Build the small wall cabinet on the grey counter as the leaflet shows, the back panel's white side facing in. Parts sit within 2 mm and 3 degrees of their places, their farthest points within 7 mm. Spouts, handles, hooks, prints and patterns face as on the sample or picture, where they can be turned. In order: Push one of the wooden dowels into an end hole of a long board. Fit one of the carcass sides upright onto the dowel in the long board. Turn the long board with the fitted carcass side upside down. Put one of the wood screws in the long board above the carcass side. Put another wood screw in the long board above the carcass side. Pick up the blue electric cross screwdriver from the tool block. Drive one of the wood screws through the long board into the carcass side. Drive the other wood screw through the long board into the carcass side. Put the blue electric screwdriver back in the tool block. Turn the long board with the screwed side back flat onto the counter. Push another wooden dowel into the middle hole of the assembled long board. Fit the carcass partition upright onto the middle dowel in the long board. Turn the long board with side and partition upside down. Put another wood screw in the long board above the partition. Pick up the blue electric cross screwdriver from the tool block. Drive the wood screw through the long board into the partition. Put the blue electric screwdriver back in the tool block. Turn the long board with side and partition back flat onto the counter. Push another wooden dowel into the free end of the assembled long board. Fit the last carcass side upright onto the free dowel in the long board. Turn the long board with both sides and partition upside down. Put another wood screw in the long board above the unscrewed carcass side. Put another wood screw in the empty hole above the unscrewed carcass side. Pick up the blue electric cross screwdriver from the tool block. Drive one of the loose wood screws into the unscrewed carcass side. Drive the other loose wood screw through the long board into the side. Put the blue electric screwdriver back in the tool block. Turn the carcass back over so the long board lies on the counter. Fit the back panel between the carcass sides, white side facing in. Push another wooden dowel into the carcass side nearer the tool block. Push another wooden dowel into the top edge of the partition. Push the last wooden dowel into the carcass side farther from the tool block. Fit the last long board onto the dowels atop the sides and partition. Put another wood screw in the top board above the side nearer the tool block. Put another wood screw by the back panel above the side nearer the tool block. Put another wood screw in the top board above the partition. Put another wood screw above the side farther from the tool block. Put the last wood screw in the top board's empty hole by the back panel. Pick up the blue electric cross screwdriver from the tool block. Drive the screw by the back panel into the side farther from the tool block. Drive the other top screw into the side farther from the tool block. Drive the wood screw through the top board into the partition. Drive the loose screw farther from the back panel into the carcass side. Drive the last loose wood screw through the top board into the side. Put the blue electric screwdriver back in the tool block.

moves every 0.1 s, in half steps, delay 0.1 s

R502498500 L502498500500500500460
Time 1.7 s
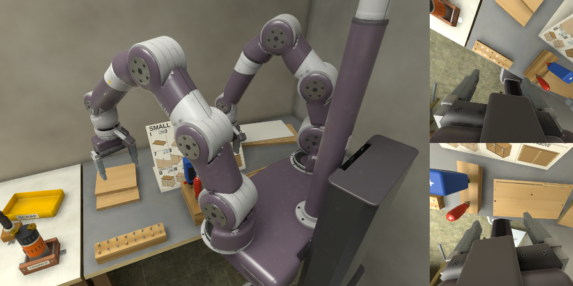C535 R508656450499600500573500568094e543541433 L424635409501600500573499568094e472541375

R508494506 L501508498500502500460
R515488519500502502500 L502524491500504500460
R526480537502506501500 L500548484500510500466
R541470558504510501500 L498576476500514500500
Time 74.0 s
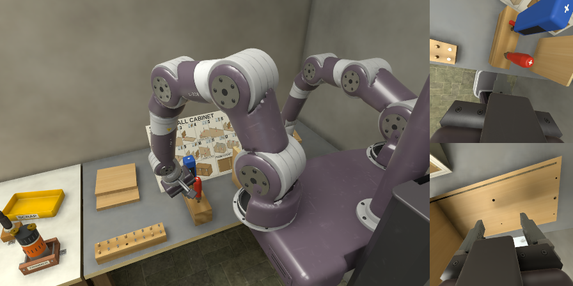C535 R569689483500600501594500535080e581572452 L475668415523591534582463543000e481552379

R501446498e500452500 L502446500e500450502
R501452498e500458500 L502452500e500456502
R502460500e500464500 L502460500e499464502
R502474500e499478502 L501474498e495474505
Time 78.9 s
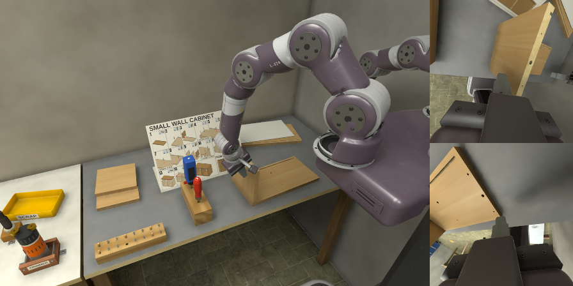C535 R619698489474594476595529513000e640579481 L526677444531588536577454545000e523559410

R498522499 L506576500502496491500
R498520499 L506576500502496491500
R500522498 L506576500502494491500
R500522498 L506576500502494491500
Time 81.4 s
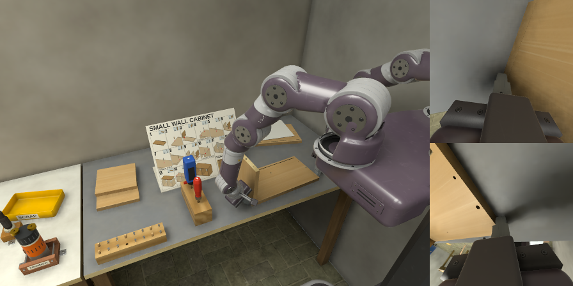C535 R614711488476595477595527514000e636593477 L531712446540583540568444548000e524598409

R494490485498502507500 L518488498
R500478477496502509500 L524476490501500496500
R504468468493504512500 L531468482500500494500
R510462458491504515500 L536462472500502494500
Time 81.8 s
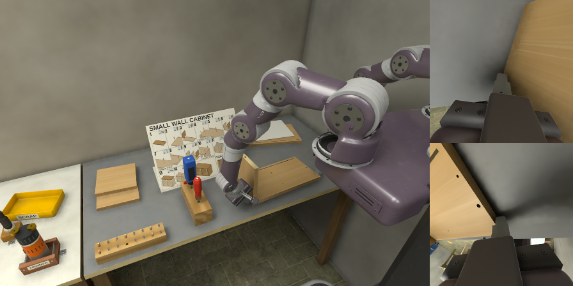C535 R615708486473594477594530514000e637590477 L531709445539583539569445548000e524595409

R514458449490504517500 L541458465
R514458443488504519500 L544458460498502492500
R516458440487506522500 L545458458498504490500
R516458440488506519500 L545458458
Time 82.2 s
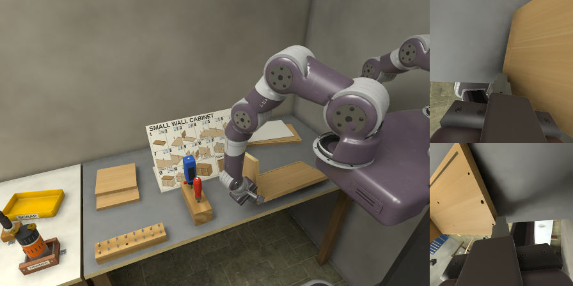C535 R620700478463589473591540510000e643583478 L535701438540584537569446549000e523586407

R518458440490504517500 L547458457500504492500
R517460438493504512500 L547460457498502492500
R517460438 L547462457498502492500
R516460440495502505500 L546462460500504492500
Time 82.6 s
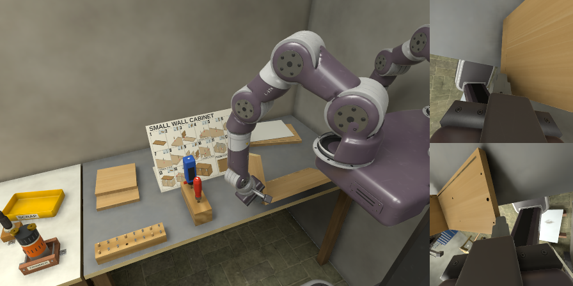C535 R625692468456585472588547506000e652576478 L541692429541584535569446549000e523576404

R513458447 L542460463500504492500
R505456462495502505500 L533458477
R495456481 L528458495
R486462503 L516462515
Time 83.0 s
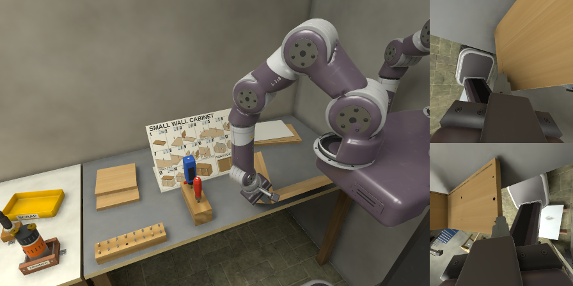C535 R629683460455585471588548505000e656567475 L544684423542584534569446548000e524567400

R478468520 L507470529e498478525
R474476529497502505500e488490503 L502476539503500495500e497486528
R473482532 L500482539505500495500e500492525
R475488531e484496518 L499488537
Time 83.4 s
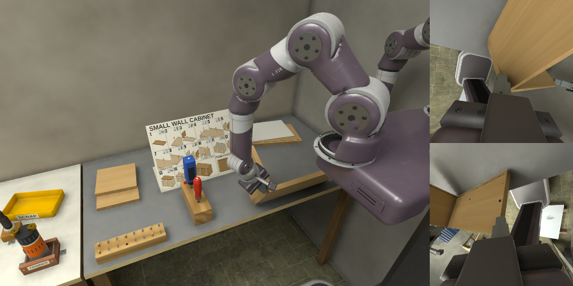C535 R627677466455584471587549505000e654561476 L542678430542584534569446547000e524560404

R476494527 L500494533503500497500
R476498527 L500498533
R476502527 L500500533503500497500
R476504527 L500502531
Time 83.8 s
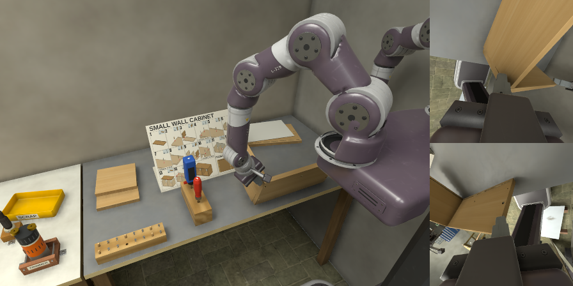C535 R624675473454584470587549505000e652559480 L539675437543583535569445546000e524559407

R478506526 L500504531
R478506528 L498506532502500500500
R477508524 L499506529
R482508517 L503506522
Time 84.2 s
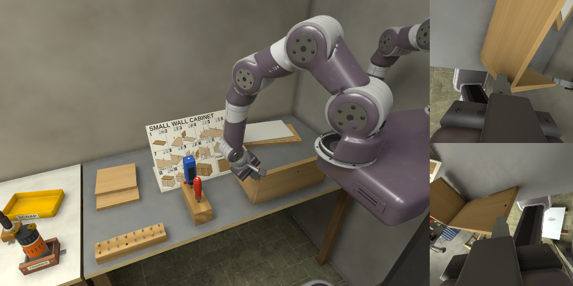C535 R621674480454583469587550504000e651559481 L536674443543583537570444545000e523559410

R485508508 L507506513501500498500
R489508499 L511506503
hold
hold
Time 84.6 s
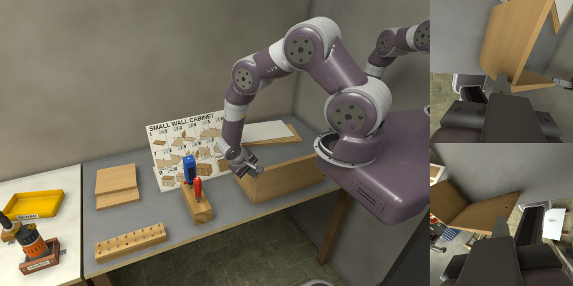C535 R620674483454583470587550504000e650560482 L535674446543582538569443545000e523560412

R497506495 L509504494
R501506498 L502504491
R508510500505502503500 L495510489500500500500
R513520501514502505500 L491518488502500501500
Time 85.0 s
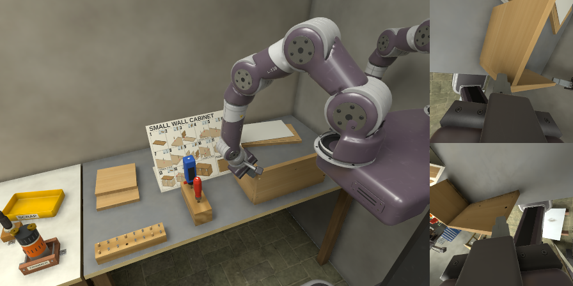C535 R621675484453583471586551504000e651561482 L534675445543582538569443545000e523561411

R511538501533502514500 L488538495509500504500
R506554500549502523500 L495558497516500506500
R503556497550500520500 L498560500517500508500
R503546497543500516500 L498548500512500507500
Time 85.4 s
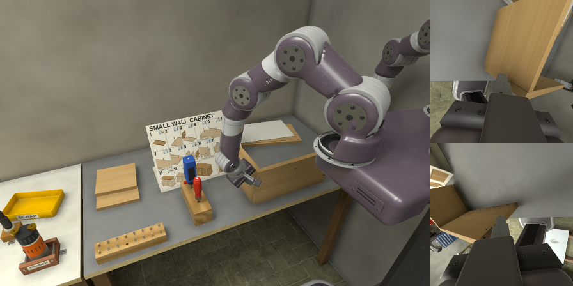C535 R622684484443582492580557517000e655567478 L532685445541580544571442540000e522569409

R504524499525502510500 L500526500
L500508500502498501500
hold
L501500498
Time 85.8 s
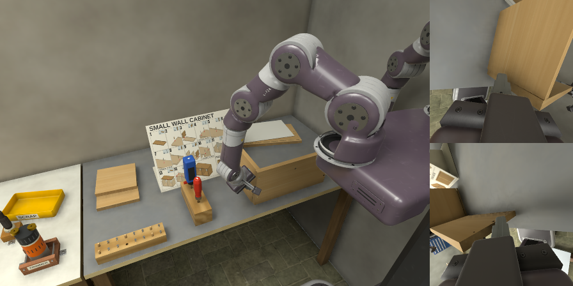C535 R622688484439579505577558526000e659575471 L532690445539579548572442538000e523577407

hold
hold
hold
R498500500 L503498503500502500500
R496500501 L504498507
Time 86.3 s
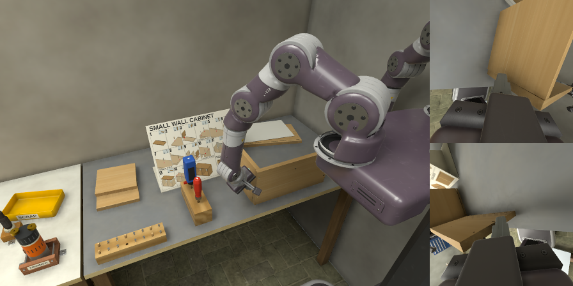C535 R622688484439579505577558526000e659575471 L532690445539579548572442538000e523577407

R494500500500502500500 L507500511500502500500
R489500497 L511500510
R486498495 L515500509
R488498493 L516498506
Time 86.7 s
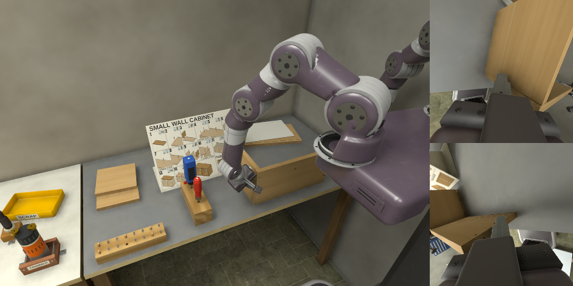C535 R621689484439579506577558525000e657575471 L534690448539579547572442537000e524577409

R487498491 L517498504
R485498489 L519498503
hold
hold
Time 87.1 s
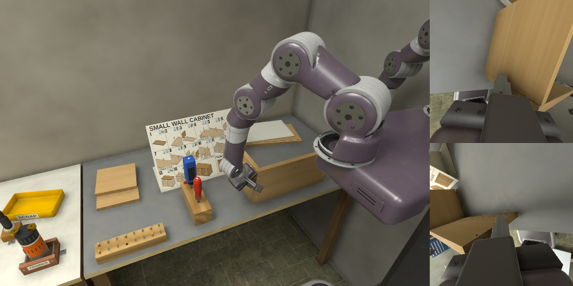C535 R620689485440580506578557525000e656575471 L534690449537580547574444538000e525576409

hold
R489494488 L520494499
R489490488 L520486499503502495500
R489482490 L520476499
R489472490 L520466499
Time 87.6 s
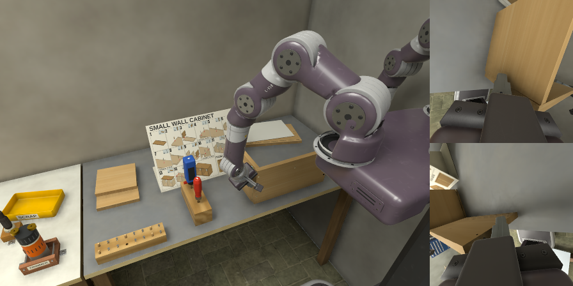C535 R620688485440580506578556525000e656574471 L534689449537580547574444537000e525575409

R490462492 L519458501
R488454495 L517450504500500494500
R487446497497500505500 L516444506
R485444498495500505500 L516444506498502492500
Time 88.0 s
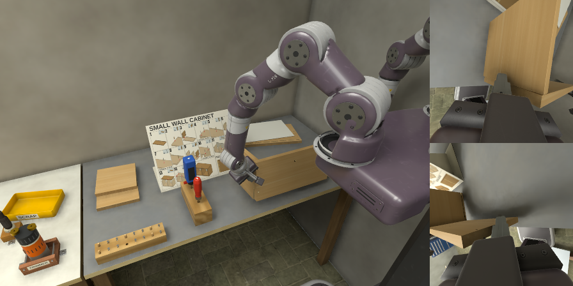C535 R620680485440580506579556525000e656566471 L534681449536581546574445538000e526567409

R485442500488500503500 L517444508493502489500
R485444500483500498500 L515446509488500486500
R484448504476500496500 L515448509482500484500
R484454502472500495500 L515454509475500484500
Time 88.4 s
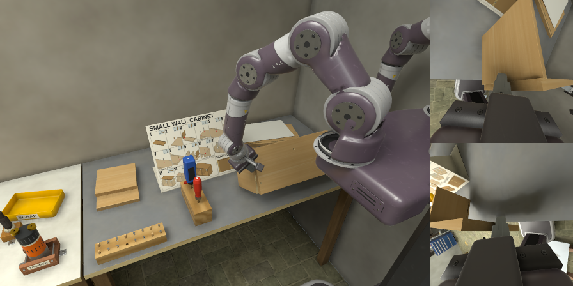C535 R619668487443582501580556521000e654554472 L533669450539583541573445542000e526555411

R485464500470500495500 L517464508473500482500
R487472497470500495500 L516472506475500482500
R488482493477500498500 L517482502484500485500
R489492490487500499500 L516490500491500490500
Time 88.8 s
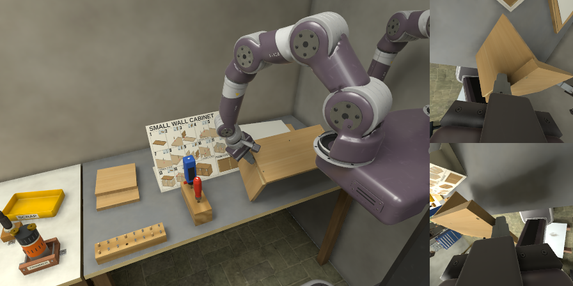C535 R618660488449584484584553510000e651546477 L533662452546586524568449553000e525548418

R491496488
hold
hold
hold
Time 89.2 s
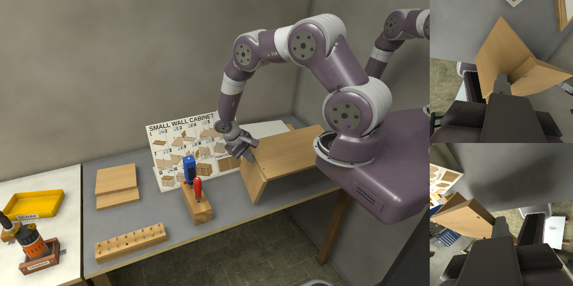C535 R618660488451585480586551508000e650546478 L533661451547586520567451555000e525548419

hold
R487498497 L514498507
R483498504 L510502514
R482504509 L508510516502498491500
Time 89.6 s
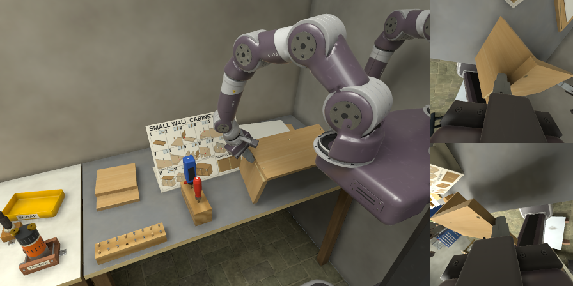C535 R618660490451585480585551508000e650546478 L532662453547586520568450555000e525549420

R482512509 L509516518
R483516506499500504500 L510518516503500495500
R483518506501502506500 L510518516505500497500
R479516516506502509500 L506514525512498497500
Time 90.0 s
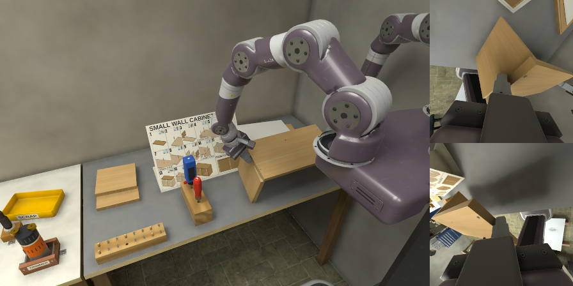C535 R616663494451585481585551509000e649549479 L531666456547586520567450554000e524553421

R475514525511500510500 L502514534514498499500
R471514532513500509500 L500518539515500500500
R469514533513500509500 L498518540515500502500
R470512530509500510500 L501516535513500501500
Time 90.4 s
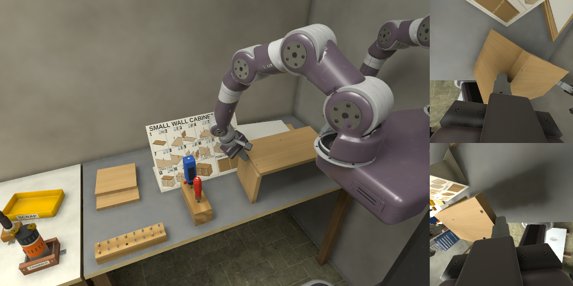C535 R613666501448585489583553514000e648554480 L528669464545585529569447549000e524558422

R476510520504502509500 L503508530510500498500
R482506511504502507500 L507504521507500496500
R484502502 L512504514
R487502497 L512504507
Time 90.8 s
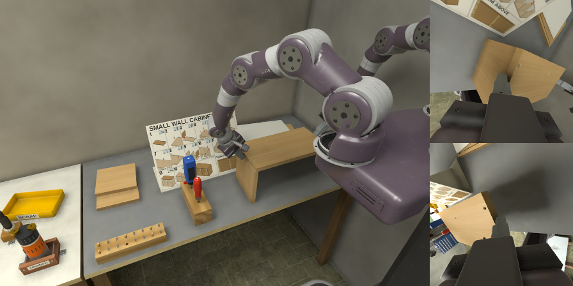C535 R610668507445583494582555516000e647558481 L525671470543584533570445546000e524562423

hold
L514504505
hold
hold
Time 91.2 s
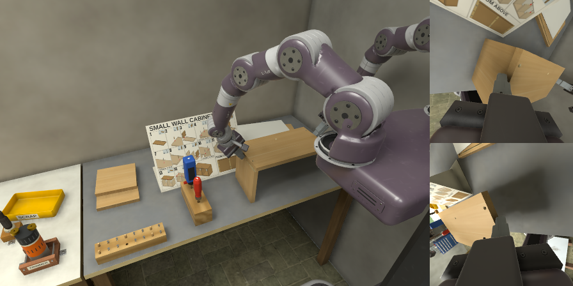C535 R610669508445583494582555516000e647559481 L525671470544583534570445546000e524563423

R492506492 L519504503501500498500
R496516493497500505500 L524504506500500500500
R503530495496500507500 L529506509498500500500
R506542499 L536506512498498500500
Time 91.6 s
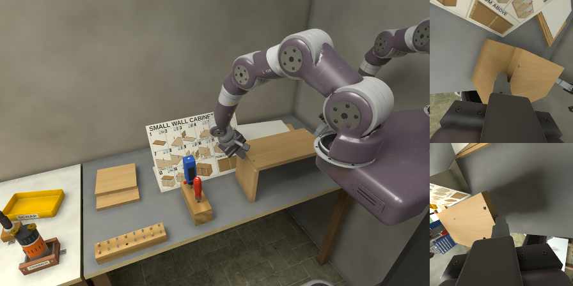C535 R611671508445583494582555516000e648561481 L527670471542584533571446546000e524562424

R508548500496500507500 L538506513499498502500
R506548499496500507500 L538508513499500502500
R505548497496500507500 L538508511499500502500
R503546497 L539510509499500502500
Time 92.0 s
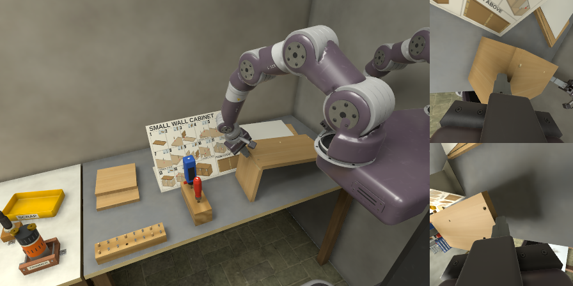C535 R616682510443582492580557516000e651573482 L531670473539587532573450547000e528560426

R503548497 L540510511499500502500
R501548496499502504500 L538512511499500502500
R501548496500504502500e503552495 L538512511499500502500e515510511
R501546496501504498500 L538514511499500502500
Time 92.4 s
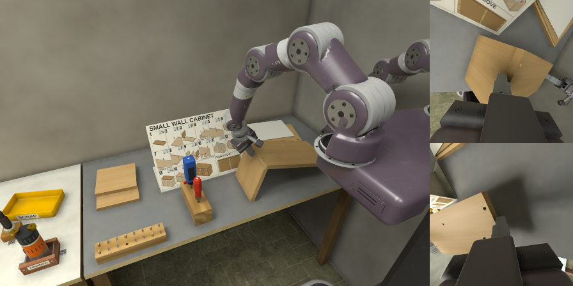C535 R619694511443582493581557516000e654585481 L537671475535589530575454548000e533559429

R499542494502502493500 L533514510497500503500
R497540495503504489500 L532514511499500502500
R497538495503504489500 L531514507499500502500
R497532495502504493500 L529514507
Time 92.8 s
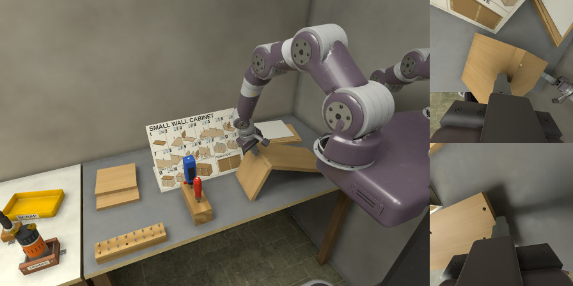C535 R621705512451587498586548516000e653594479 L541672477531591529577458549000e537558431

R496524493500502498500 L524512506500498500500
R495516495 L519510503500498500500
R495508495
R495504497 L514508499500500498500
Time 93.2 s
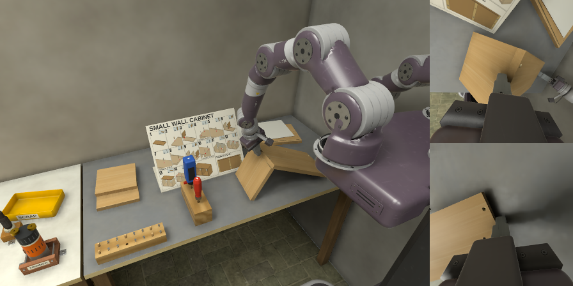C535 R621711512455589499588545515000e652600477 L543673478529592528577461549000e540558433

R500504498499502502500 L509506496
R504502499 L504500493
R509496502 L498490492
R513490503 L491480490
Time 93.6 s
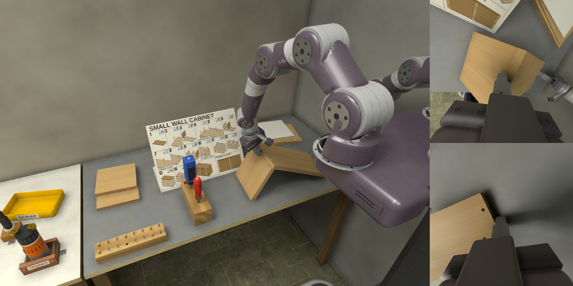C535 R622711512454589498588546515000e652601477 L543673478529591528577460550000e540558433

R513484503 L491476490
R506482500 L492478492
R503488497
R501494498 L498496499
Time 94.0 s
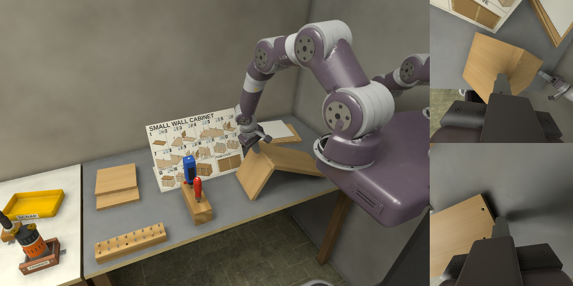C535 R624708513453589499588546514000e654598478 L541668476529591528577460550000e539554431

L500498498
hold
L501498498
hold
hold
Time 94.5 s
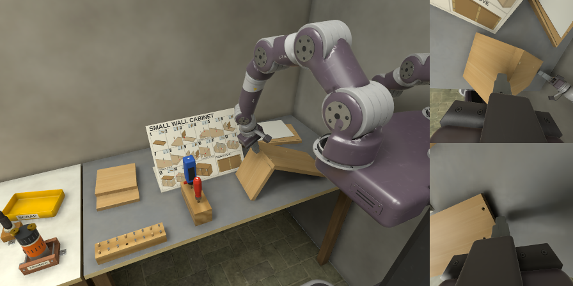C535 R624708513454589499588546514000e654598478 L541668476530591528577460550000e539554431

hold
R500498498
hold
R499498496 L500498498
hold
L499498496
R500496498
hold
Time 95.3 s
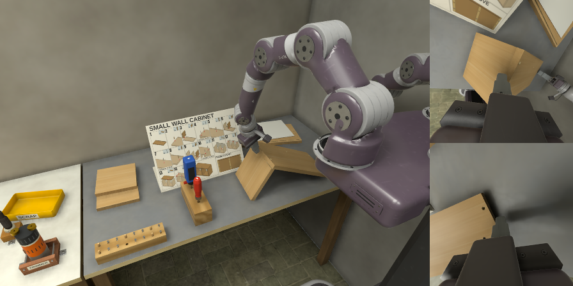C535 R624708513454589499588546514000e654598478 L541668476530591528577460549000e539554431

hold
R501490498 L500492498
R503482497 L499482494
R505470495502498500500 L497472488498502500500
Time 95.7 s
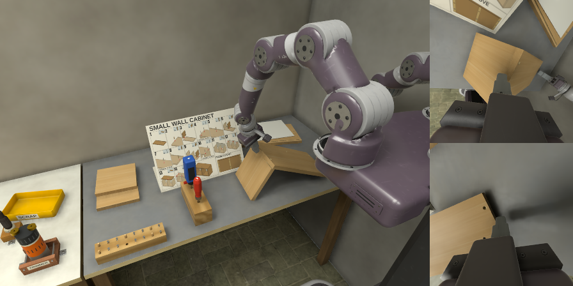C535 R624707513454589499588546514000e654597478 L541667476529591528577460549000e539553431

R502458491501496498500 L499466480496502501500
R489448480504488491500 L507470461493504504500
R473448468506482484500 L514482443487508505500
R463454458507478480500 L518498432483510506500
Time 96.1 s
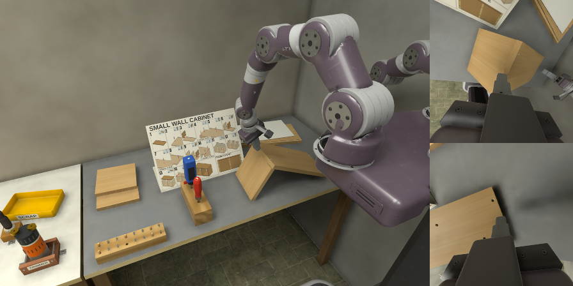C535 R623698510458591499589542521000e652586480 L542661470528593524579464549000e539546429

R460462456507476480500 L520508431483510506500
R469474467505482486500 L515510447487506505500
R480484478502488491500 L510506467490504502500
R493494489501494496500 L508502483
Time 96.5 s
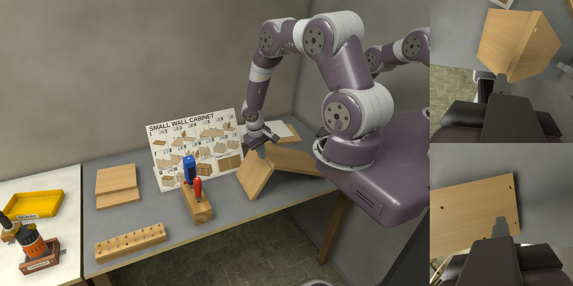C535 R615691503470595498589529535000e641573479 L545663458525596512583472548000e541542428

L505500495
hold
hold
hold
R500508498 L501508498
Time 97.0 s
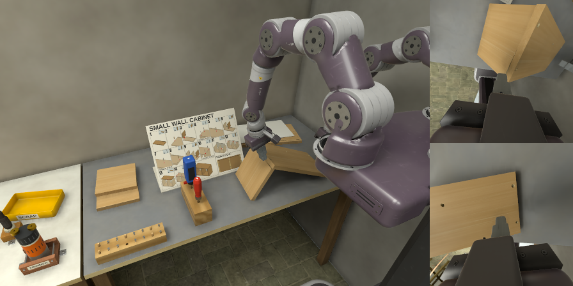C535 R615691502471596498589528536000e639572479 L545663457525596510584473548000e541542429

R500522498 L501520498
R500534498 L502530501
R501540498 L504534501
R501534498 L504536501
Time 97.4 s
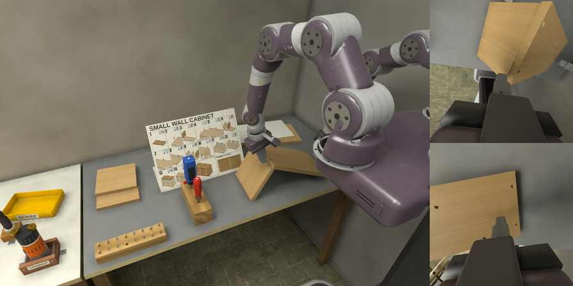C535 R614696502471596497589528536000e639577478 L545667457525596510584473548000e541546430

R501526498 L504536501
R501520498 L504532499
R500516498 L504524499
R500512498 L504512499
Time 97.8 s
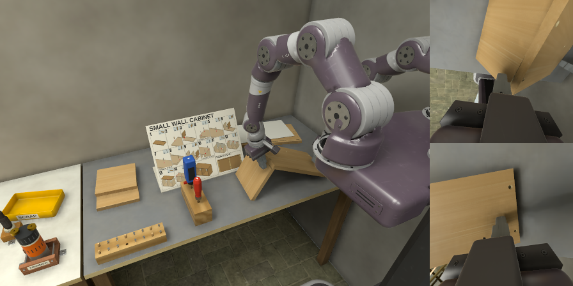C535 R615703502471596497589528536000e639584478 L546675458525596510584473548000e541554431

R500510498 L504504501
R501508496 L506502500
L507502502
L507502504
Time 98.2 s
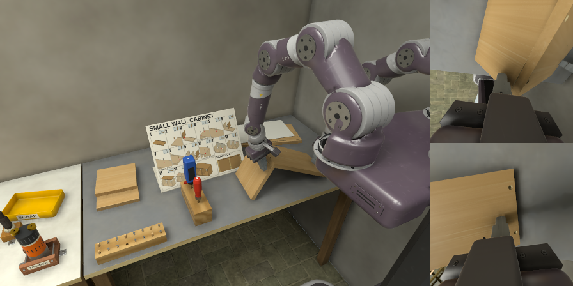C535 R615704502471596498589528536000e639586478 L547677458525596510584473548000e542556432

L509504504
L509502502
L507502502
L504500499
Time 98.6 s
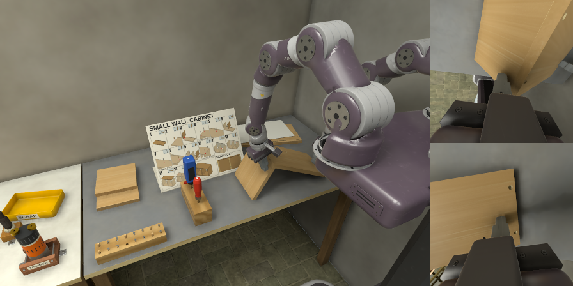C535 R614704502471596497589528536000e639586478 L548678459525596510584473548000e543557432

L500496500
L489490507500500500500
L479484516
L472480528
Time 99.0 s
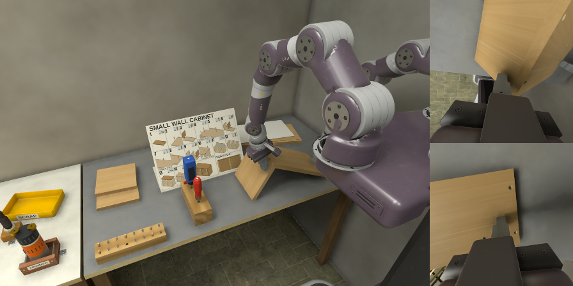C535 R614704502471596497589528536000e639586478 L547677459525596510584473548000e542556433

L468478537
L476480535
L482484525
L491490513
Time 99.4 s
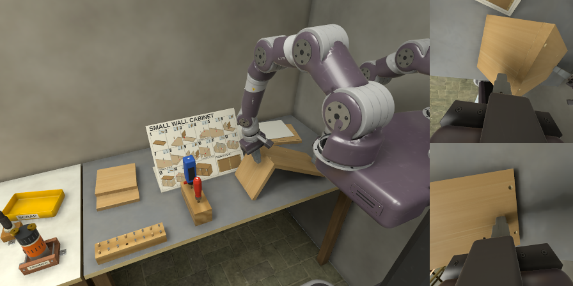C535 R614704502471596497589528536000e639585478 L542673466525596510584473548000e539554435

hold
hold
hold
hold
R501500496 L500490500500500500520
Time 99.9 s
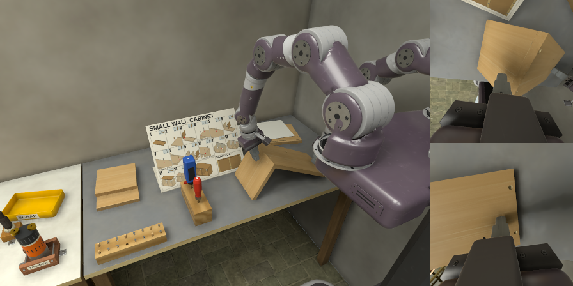C535 R615704502470596497589528536000e639586478 L540672468525596510584473548000e539554435

R501488496 L500480498
R503466495 L498468492
R509444494 L493460481500500502500
R520424489 L481464459499502504500
